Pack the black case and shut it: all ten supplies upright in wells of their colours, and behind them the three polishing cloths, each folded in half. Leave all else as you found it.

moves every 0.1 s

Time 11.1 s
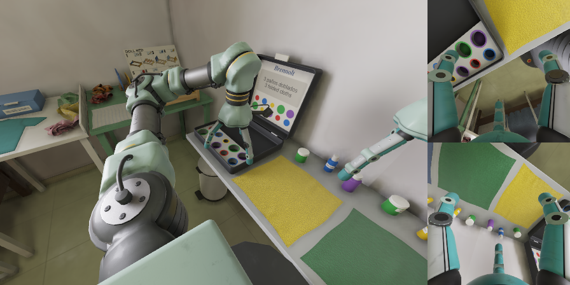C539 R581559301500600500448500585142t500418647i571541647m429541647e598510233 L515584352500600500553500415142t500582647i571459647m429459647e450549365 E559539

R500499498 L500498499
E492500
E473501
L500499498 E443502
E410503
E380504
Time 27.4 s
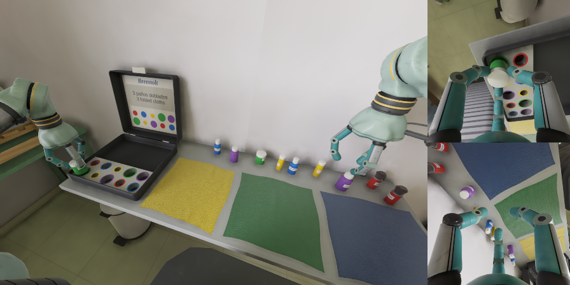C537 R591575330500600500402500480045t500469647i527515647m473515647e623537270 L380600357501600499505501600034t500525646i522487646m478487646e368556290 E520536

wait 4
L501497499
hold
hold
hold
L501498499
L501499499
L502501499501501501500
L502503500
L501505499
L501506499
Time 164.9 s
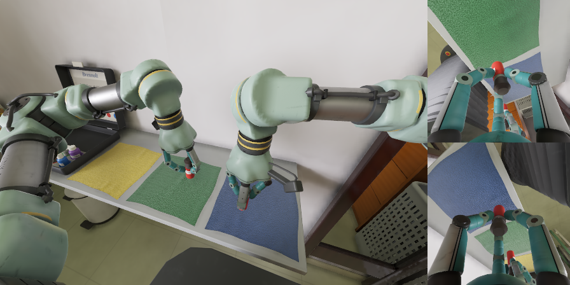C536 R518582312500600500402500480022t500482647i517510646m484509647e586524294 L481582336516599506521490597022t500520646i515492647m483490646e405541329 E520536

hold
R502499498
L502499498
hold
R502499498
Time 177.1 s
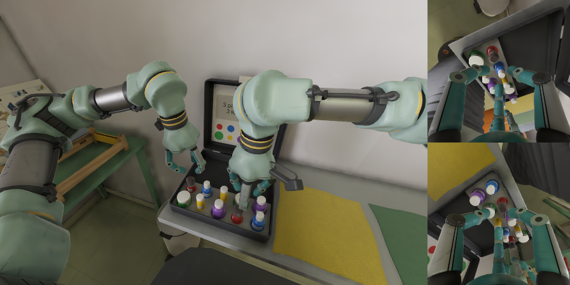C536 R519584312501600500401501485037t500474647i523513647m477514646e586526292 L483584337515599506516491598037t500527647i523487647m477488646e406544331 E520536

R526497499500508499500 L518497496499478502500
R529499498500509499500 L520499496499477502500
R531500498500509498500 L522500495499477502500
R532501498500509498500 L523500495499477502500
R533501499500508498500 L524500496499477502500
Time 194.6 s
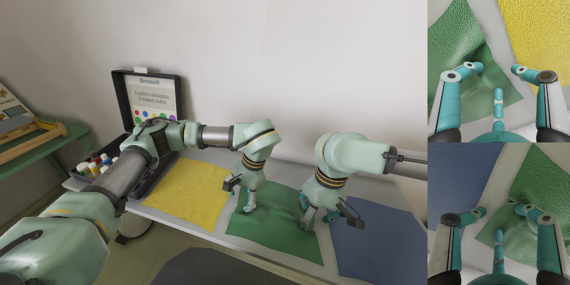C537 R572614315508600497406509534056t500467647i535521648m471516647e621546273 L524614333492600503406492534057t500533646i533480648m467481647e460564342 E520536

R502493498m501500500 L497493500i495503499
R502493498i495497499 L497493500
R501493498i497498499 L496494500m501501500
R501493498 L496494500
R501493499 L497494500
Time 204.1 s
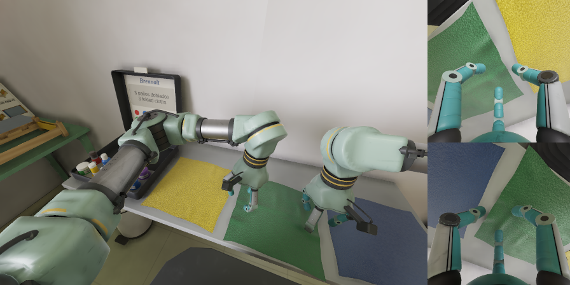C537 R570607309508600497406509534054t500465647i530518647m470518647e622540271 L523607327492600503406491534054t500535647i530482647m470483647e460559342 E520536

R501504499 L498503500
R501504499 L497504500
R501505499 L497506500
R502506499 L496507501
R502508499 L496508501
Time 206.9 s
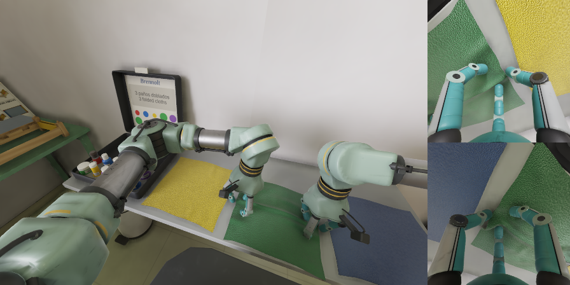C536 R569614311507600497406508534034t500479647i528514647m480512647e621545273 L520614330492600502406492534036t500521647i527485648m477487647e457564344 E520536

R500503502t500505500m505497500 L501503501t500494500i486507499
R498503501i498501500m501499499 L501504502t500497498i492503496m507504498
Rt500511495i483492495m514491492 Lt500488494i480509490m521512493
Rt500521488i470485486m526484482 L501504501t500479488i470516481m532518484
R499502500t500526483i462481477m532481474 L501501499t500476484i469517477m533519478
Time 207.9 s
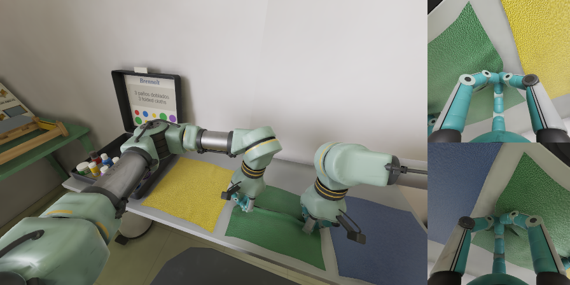C537 R570617309508600497406509534002t500493643i510505640m494505642e622547272 L523617328492600503406491534000t500506642i504497639m491494641e460566342 E520536

R497499500m525484479 L501499499i483511487m522513484
Rt500520487i482490488m524485480 L501500499t500482489i484510488m521513485
Rt500519488i483491489m524485481 Lt500484490i486509490m519511487
Ri484491490m523486482 L500500499t500485491i488508491m518510488
R499499500t500518490i485492491m522486484 Lt500487492i490507493m516509490
Rt500517490i487493492m520487485 Lt500489494i492506495m513508492
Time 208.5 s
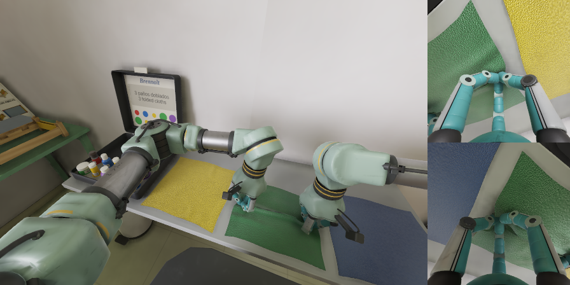C537 R569617310508600497406509534002t500493644i510505641m493505643e622547273 L523616328492600503406491534000t500505643i504496640m490494643e460566342 E520536

Rt500515491i488494493m519488486 Lt500490495i494505497m512507494
Rt500513493i491495495m517489489 Lt500492496i495504498m510506495
Rt500511494i493497497m514490491 Lt500493497i497503499m509505496
Rt500510495i495498498m512491493 Lt500495498i499502500m506504498
Rt500508496i498499499m510493494 Lt500497499i502500501m502502499
R499499499t500506497i499500500m508494496 L499500500t500498500i504499502m500501500
R499497499t500505498i501501501m506495497 L499498500t500499500i504498503m499500501
R499496499t500504499i503502502m504496499 L499496499t500500501i504498503m498500501
R499493499t500503499i504503502m503497499 L499494499i504498503
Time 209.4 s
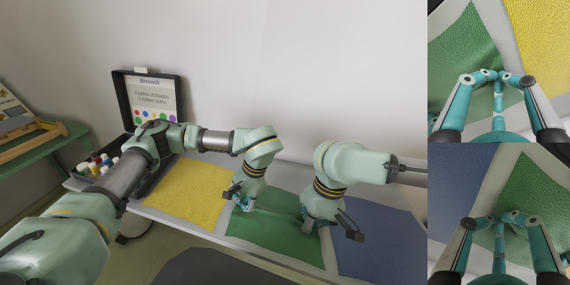C537 R569616310508600497406509534005t500492646i513506643m493506645e622546273 L523616328492600503406491534004t500506646i509494644m489493645e460565342 E520536

R500491499t500502499i504503502m502497499 L499491499
R500489499t500502499m501498499 L499489499m499499501
R500488499i503502502m501498500 L499488499
R499488499t500501500m500499500 L499488499
R499487500 L499488499t500508500i501500501m500500501
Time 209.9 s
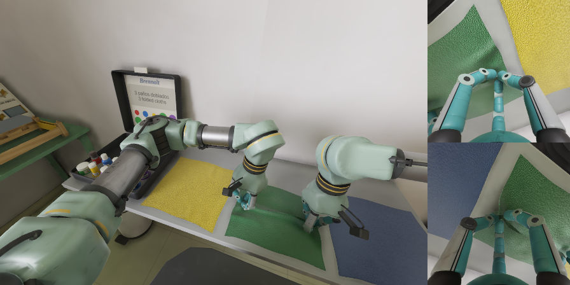C537 R569612310508600497406509534010t500491646i517510646m492506646e622544272 L523612327492600503406492534007t500506646i511493646m487493646e460563342 E520536

R499488499i501501501 L499488500
R499487499 L499488500
R499488499i501501500 L499488500
R499488499 L499488499
R500489499m500499500 L499488499
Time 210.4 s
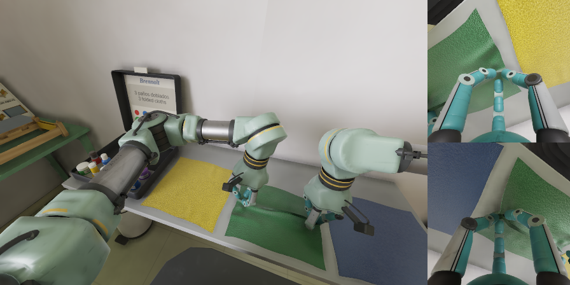C537 R569608309508600497406509534011t500492646i518511646m492506646e621540271 L523608328492600503406491534012t500514646i512493647m488493646e461560342 E520536

R500490500 L499490499
R500491500 L499492499
L500494499
R499496499
hold
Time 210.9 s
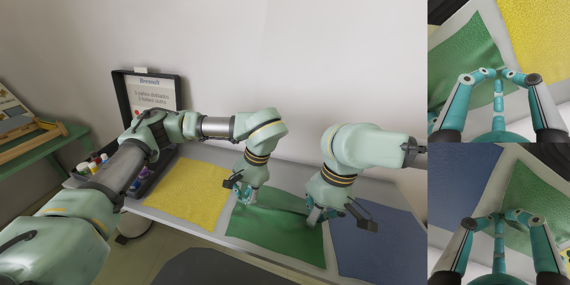C537 R569606310508600497406509534011t500492646i518511646m492506646e621538271 L523606328492600503406491534012t500514646i512493647m488493646e461558342 E520536

R499498499 L499498499
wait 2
Lt500509500i508495500m492496500
Lt500518500i515491500m485492500
Lt500520500i518490500m482490500
hold
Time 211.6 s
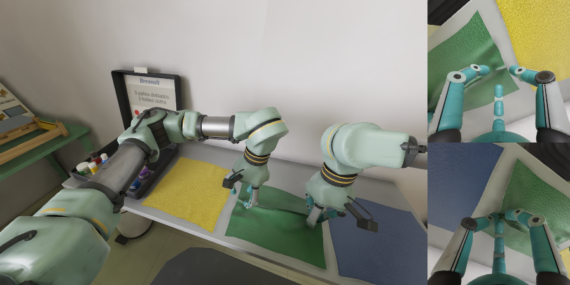C537 R569605310508600497406509534011t500492646i518511646m492506646e621538271 L523605327492600503406491534047t500532646i527485647m473485647e461558342 E520536

Li507496500m493496500
hold
L499500499
L499501499
L498502499
L498503499
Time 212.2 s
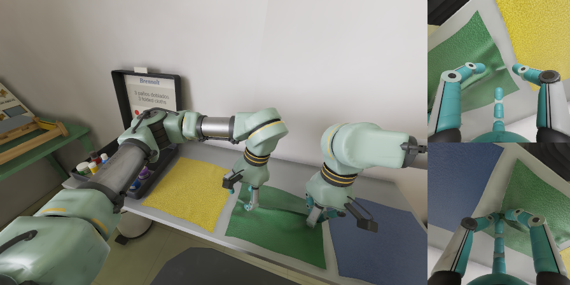C537 R569605310508600497406509534011t500492646i518511646m492506646e621538271 L523606327492600503406491534056t500536646i531482647m469482647e461558342 E520536

L497504499
L497505499
L497507499501500500500
L497508499e498510500
L497509499e497512500
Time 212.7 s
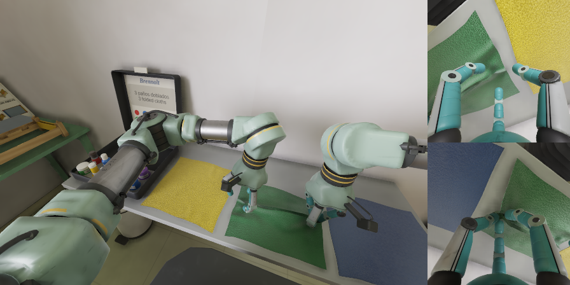C537 R569606310508600497406509534011t500492646i518511646m492506646e621538271 L522608327492600503406491534056t500536646i531482647m469482647e460560342 E520536

L496509499
L497509499
L497509499
L498509499
L499508499
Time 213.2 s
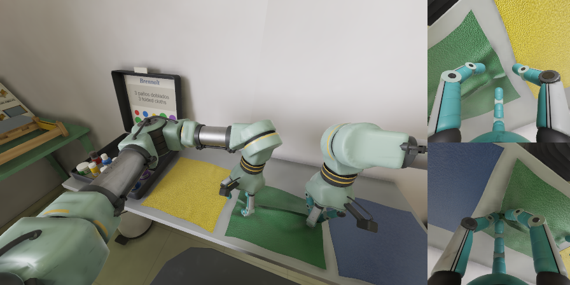C537 R569606310508600497406509534011t500492646i518511646m492506646e621538271 L521613327492600504406491534056t500536646i531482647m469482647e459564342 E520536

L499508499
L500506499
L500505499
L500503499
L499503499
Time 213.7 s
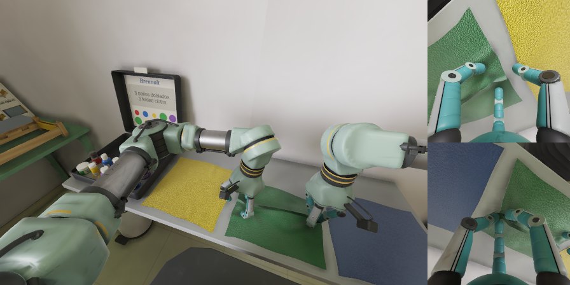C537 R569606310508600497406509534011t500492646i518511646m492506646e621538271 L522615327492600504406491534056t500536646i531482647m469482647e459566342 E520536

hold
hold
hold
L500501499t500496500i496502500m504502500
hold
L501501499t500496500m504502500
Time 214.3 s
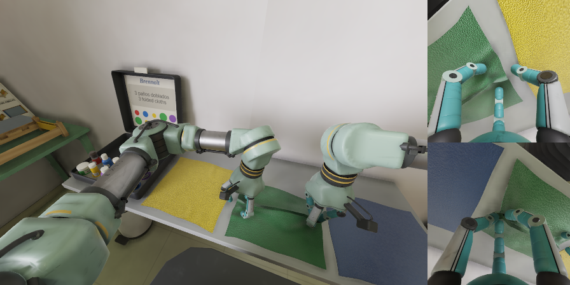C537 R569606310508600497406509534011t500492646i518511646m492506646e621538271 L522616327492600504406491534051t500532646i529484646m469483647e459566342 E520536

Lt500496500i496502500m505502500
L501501498i496502500
Lt500496500i496502500m505502500
Lt500496501i496502501m506502500
L500501498t500496501i496502501
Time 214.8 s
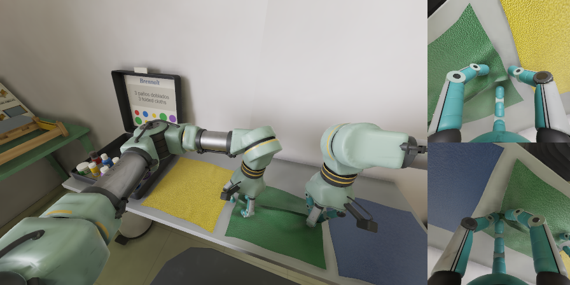C537 R569606310508600497406509534011t500492646i518511646m492506646e621538271 L522616327492600504406492534042t500527647i525487647m471486647e460566342 E520536

L500501498t500496500i495502500m506501500
L501501498t500494500i494502500m506502500
Lt500494500i494502500m506502500
L501501499t500495500i494502499m506502499
Lt500495500i494502499m507502499
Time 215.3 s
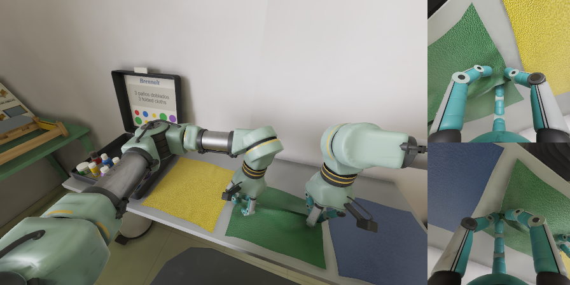C537 R569606310508600497406509534011t500492646i518511646m492506646e621538271 L523616327492600504406491534029t500519647i519490647m476489647e460566342 E520536

L500501498t500495500i494502499m507502499
L500501497t500495500i495502500
L500501497t500495500i496502500m506501500
L501500497t500495500i496502500m506501500
Lt500495500i495502500m506501500
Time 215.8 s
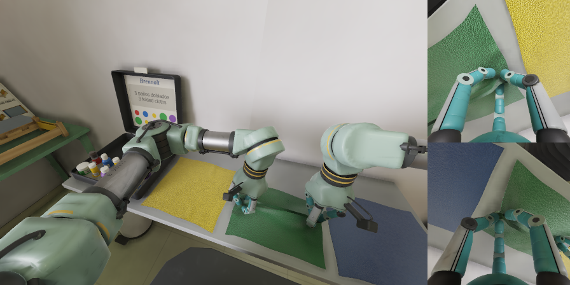C537 R569606310508600497406509534011t500492646i518511646m492506646e621538271 L524616327492600504406491534015t500511647i513493647m481491647e461566342 E520536

L501500497t500495500i495502500m502498500
Lt500494500i495503500
Lt500494500i495503500
L500500498t500494500i495503500m500498500
Lt500495500i495503500
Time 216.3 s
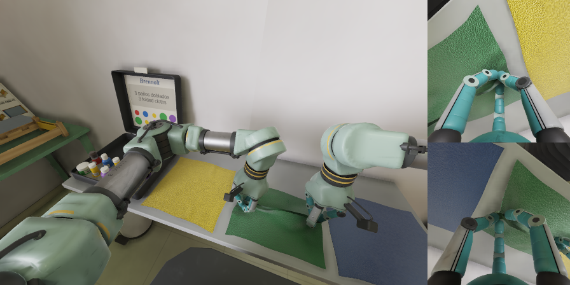C537 R569606310508600497406509534011t500492646i518511646m492506646e621538271 L524616326492600504406491534006t500504648i507495648m481491647e462566342 E520536

Lt500496499i494504499
Li493504499
Lt500494497i495503497m504501499
Lt500491495i491506494m508504497
Lt500487493i487508491m512506495
Lt500487493i485509491m511506495
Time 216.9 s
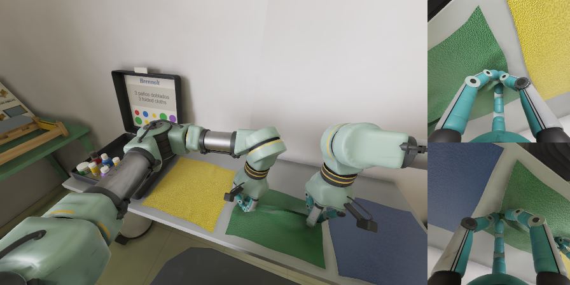C537 R569606310508600497406509534011t500492646i518511646m492506646e621538271 L524616326492600503406491534002t500503648i507496648m487492645e462566342 E520536

Lm508505496
hold
hold
Rt500502499i499499500m502498499 L500499500
Rt500505498i494497498m506495497 L500497500
R499498499t500508496i490494496m510493494 L500493500
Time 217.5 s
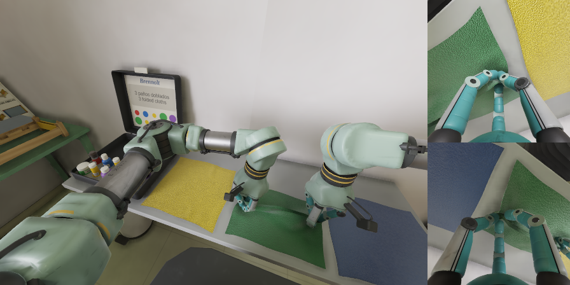C537 R569606310508600497406509534009t500492646i517510646m492506646e621538271 L524616326492600503406491534001t500503648i507495648m487492645e462566342 E520536

R499497499t500509496i491495496 L499489500
R499495498m510493494 L499484499
R500493498m510492494 L498480499
R500492498t500508496i496497498 L498477499
R500491499 L498476499
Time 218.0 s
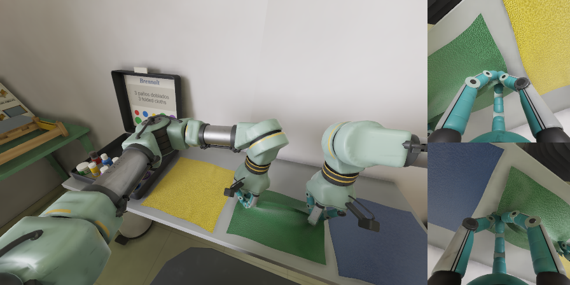C537 R569604309508600497406509534004t500493646i512507644m493506646e621537270 L524610326492600504406491534001t500503648i506494648m487492645e462562342 E520536

R499491499t500509496 L499475500500500499500
R499490499 L499476500499500499500
R499487499500500501500e501498498 L499475500499499498500
R499483499 L498476500
R500479499501500502500t500507496i497498499m509492495 L498475499499499498500
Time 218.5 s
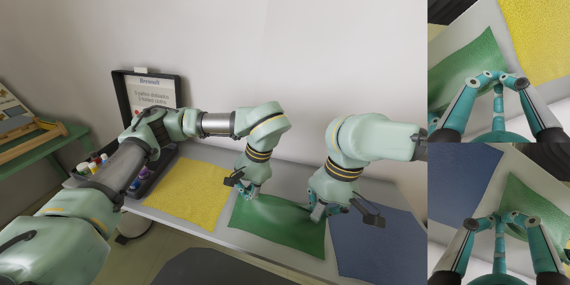C537 R569600309507600497406508534004t500494647i511507644m493507646e621535270 L524601327493600503406493533001t500503648i505494648m487492645e461556342 E520536

R500477499501500502500i498499499m508493495 L499475499
R500476499501500502500t500506497m507493496 L499476499499500498500
R500476499501500502500t500506497i499500500m506494496 L499475499499500498500
R500475499501499502500t500505498i500499500 L498476500499500498500
R500475499501499502500i501500500m505494497 L498476500500499498500
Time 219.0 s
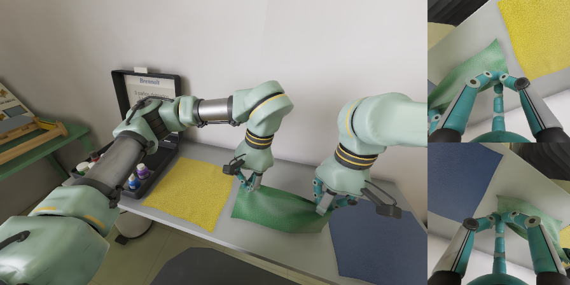C537 R570592309505600498406505534004t500493647i512507644m493507647e622530267 L524592327496600502406496533001t500503648i505493648m487492645e460550342 E520536

R500475499501499502500 L498476500500499498500
R499476499500500502500t500504498i501501500m504495497 L499475499500499497500
R499476499500500502500i501501501m504495498 L498475499
R499476499500500502500t500503498i501501501m503495498 L498476499499500498500
R499479499 L498479500499500498500
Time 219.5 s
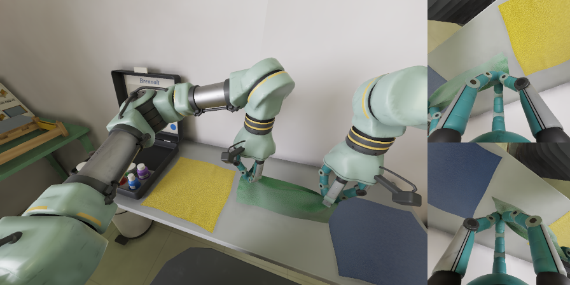C537 R570583309502600499406502533006t500493647i514508645m493507647e622525264 L524583327499600501405498532001t500503648i505493648m487492645e459544341 E520536

R500482499501499502500 L499482500
R500486499 L499487499
R500490499t500505498m504495497 L499491499
Ri499499499m505495497 L499494499
R499497499
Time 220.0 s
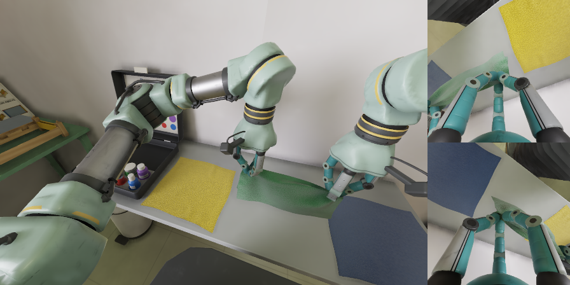C537 R570578309500600500405500532006t500493647i514508645m493507647e622522262 L523578327500600500405500532001t500503648i505493648m487492645e459541341 E520536

hold
Rt500504498m504495497
hold
Ri500501501m504495498
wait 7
R498498501t500503499i501500500m503496498 L498499500
R496498503m502496498 L496498502
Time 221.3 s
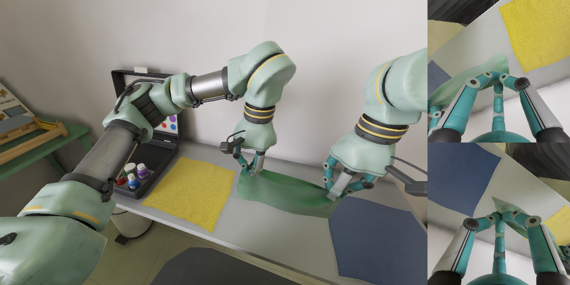C537 R570577309500600500405500532006t500493647i514508646m493507647e621522262 L523578327500600500405500532001t500503648i505493648m487492645e459541341 E520536

R493498507 L493497506
R490497510 L490496510500500499500
R487497515t500502499 L486494514
R484496519i501501501m502496499 L483493517
R481496522 L480492519
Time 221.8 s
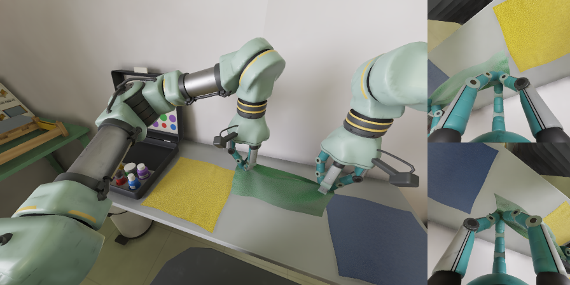C537 R566577314500600500405500532007t500493647i515509646m493507647e618521267 L520576331501600500405501532001t500503648i505493648m487492645e454540341 E520536

R480496524 L479492520
R480496524 L479492521
R480496524 L479492522
R480496524 L479493521
R481496523 L480493521
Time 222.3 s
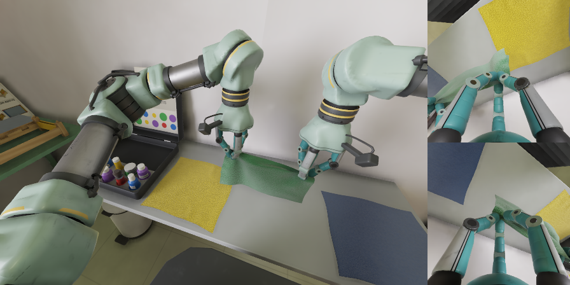C537 R559576324500600499405500532008t500493647i516509647m493507648e609520275 L512574339501600500405501532001t500503648i504493648m487492645e445537340 E520536

R483496520 L482493518
R486496517 L485494515
R490497512 L489495510
R493498508 L493496507
L496497503
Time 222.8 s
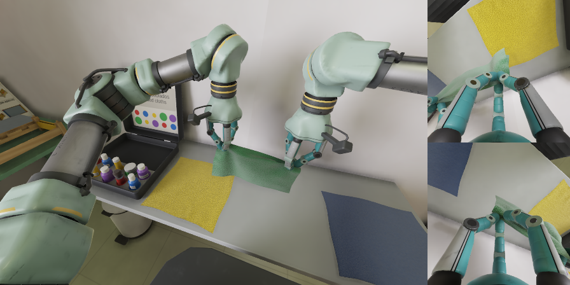C537 R554575330500600499405500532008t500493647i516509647m493507648e603520280 L507572345501600500405501532001t500503648i504493648m487492645e440535339 E520536

R498498501501500500500
hold
hold
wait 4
R501499498 L501498498
hold
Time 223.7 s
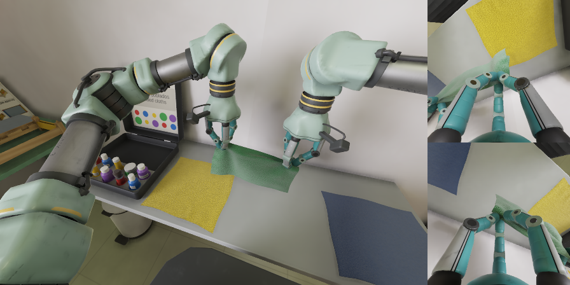C537 R553575331500600500405500532008t500493647i516509647m493507648e602520281 L506572346501600500405501532001t500503648i504493648m487492645e439535339 E520536

hold
R501499498
hold
L500499499
R500499499
hold
B500503500
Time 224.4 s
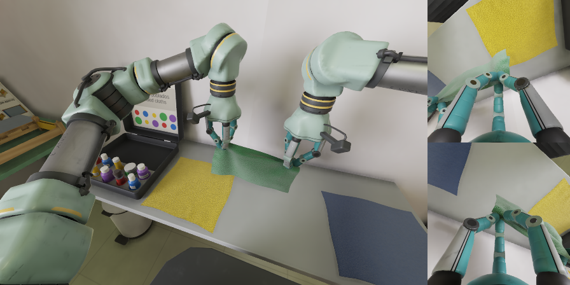C537 R553575331500600500405500532008t500493647i516509647m493507648e603520280 L506572346501600500405501532001t500503648i504493648m487492645e440535339 E520536

B500510500
B500519500
B499527501
B499535501
B499543502
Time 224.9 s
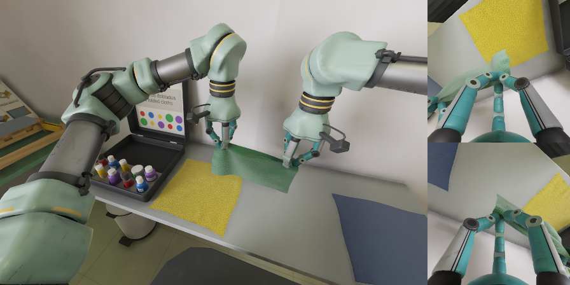C536 R553575333500600500405500532008t500493647i516509647m493507648e602520284 L506572348501600500405500532001t500503648i504493648m487492645e438535341 E520536

B499551501
B499556502
B499561502
B499566502
B499570502
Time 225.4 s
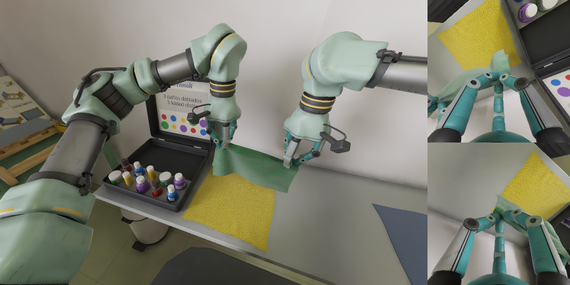C536 R548573331500600500405500532008t500493647i516509647m493507648e597518280 L501570346501600500405500532001t500503648i503493648m487492645e434533339 E520536

B499572502
B499573502
B499574502
B499573502
B499571502
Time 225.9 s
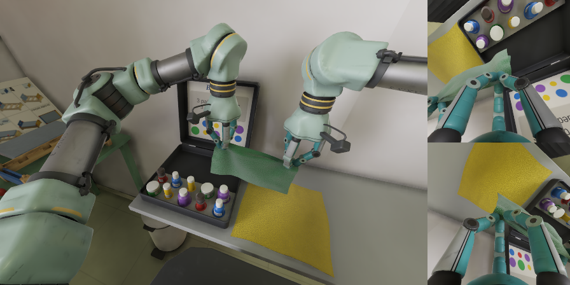C536 R546572330500600500405500531008t500493647i516509647m493507648e596517281 L498569345501600500405501531001t500503648i503493648m487492645e432532338 E520536

B499567502
B499563502
B499559502
B499553502
B499546501
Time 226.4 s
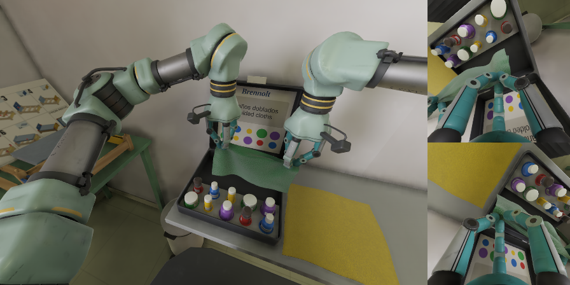C537 R547575329500600500405500532008t500493647i516509647m493507648e597520279 L500572344501600500405501532001t500503648i503493648m487492645e434535337 E520536

B499539501
B499532501
B500523501
B500514500
hold
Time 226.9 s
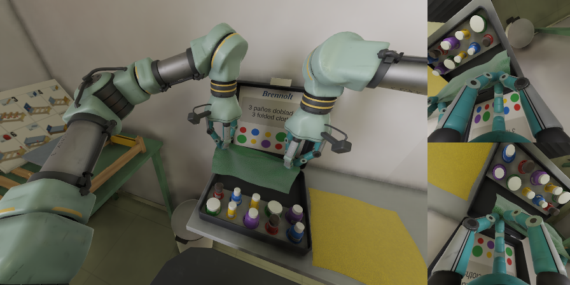C536 R552575328500600500405500532008t500493647i516509647m493507648e603521277 L505573343501600500405501532001t500503648i503493648m487492645e440536336 E520536

hold
hold
hold
hold
hold
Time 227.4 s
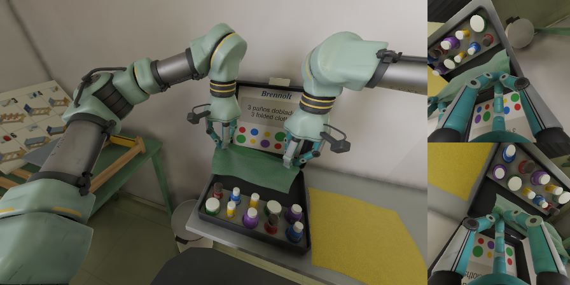C536 R552575328500600500405500532008t500493647i516509647m493507648e601521278 L505572343501600500405501532001t500503648i503493648m487492645e438536336 E520536

hold
hold
hold
hold
hold
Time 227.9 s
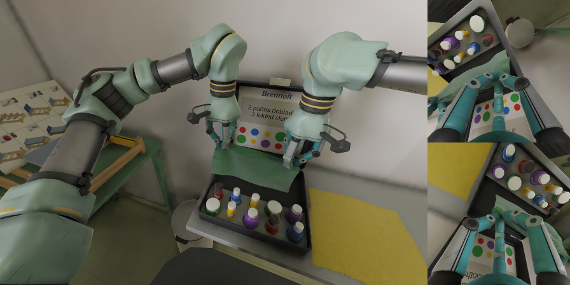C536 R552575328500600500405500532008t500493647i516509647m493507648e601521277 L505573343501600500405501532001t500503648i503493648m487493645e438536336 E520536

hold
hold
hold
hold
hold
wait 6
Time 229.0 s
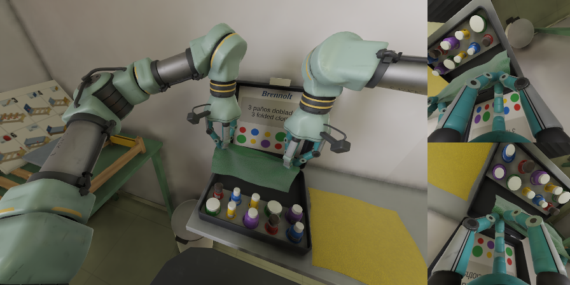C536 R552575328500600500405500532008t500493647i516509647m493507648e602521277 L505573343501600500405501532001t500503648i503493648m487493645e438536336 E520536

hold
hold
hold
hold
hold
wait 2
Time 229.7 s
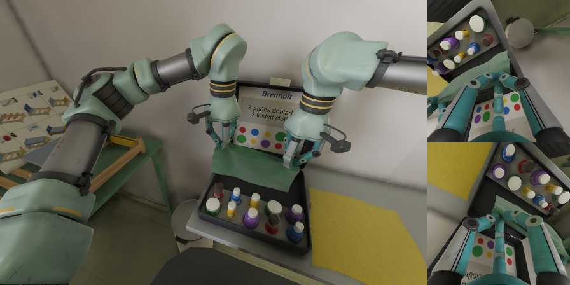C536 R552575328500600500405500532008t500493647i516509647m493507648e602521277 L505573343501600500405501532001t500503648i503492648m487493645e438536336 E520536

hold
hold
hold
hold
hold
hold
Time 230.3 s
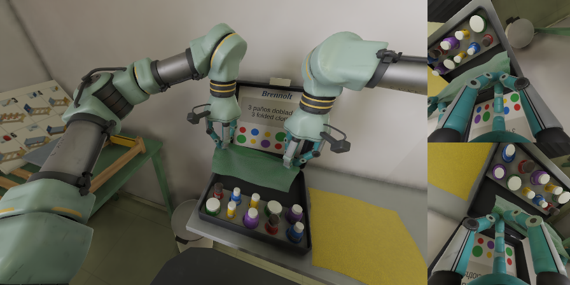C536 R552575328500600500405500532008t500493647i516509647m493507648e602521277 L505573343501600500405501532001t500503648i503492648m487493645e438536336 E520536

hold
hold
hold
hold
hold
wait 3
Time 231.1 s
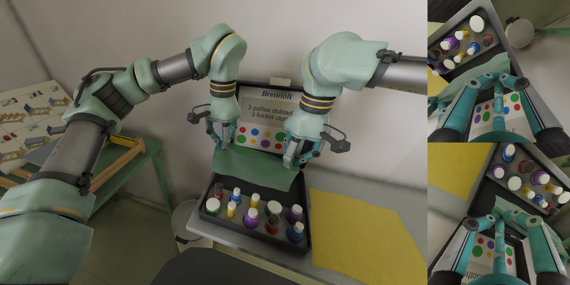C536 R552575328500600500405500532008t500493647i516509647m493507648e602521277 L505573343501600500405501532001t500503648i503493648m487493645e438536336 E520536

hold
hold
hold
hold
hold
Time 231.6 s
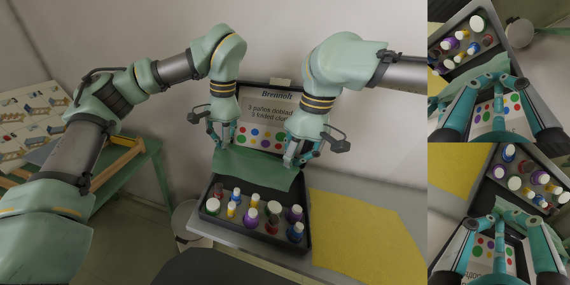C536 R552575328500600500405500532008t500493647i516509647m493507648e602521277 L505573343501600500405501532001t500503648i503493648m487493645e438536336 E520536

hold
hold
hold
hold
hold
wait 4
